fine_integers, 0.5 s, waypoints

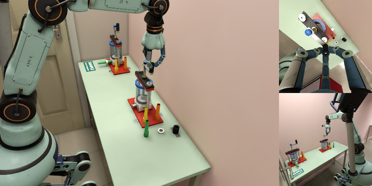R 501 2 315, 4 6 -100, 27 -96 -5, 14, tips 0 -15 146, 14 8 147, -11 7 146. Base. Camera 158 -691 741, 31 73 -60, 93 -36 3
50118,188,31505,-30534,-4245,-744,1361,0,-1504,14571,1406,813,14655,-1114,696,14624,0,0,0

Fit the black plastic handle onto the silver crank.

50130,226,31534,-30531,-4243,-745,2377,0,-1923,14581,1760,1051,14677,-1757,1037,14634,-28,16,-2
